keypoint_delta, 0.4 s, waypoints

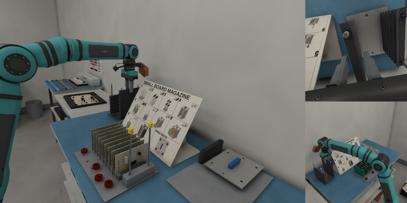R -130 273 1017, 0 100 0, -67 -1 74, 30. Base. Camera 463, 1 32 95, 100 -4 0

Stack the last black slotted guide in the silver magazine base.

R512447488493500499501499507
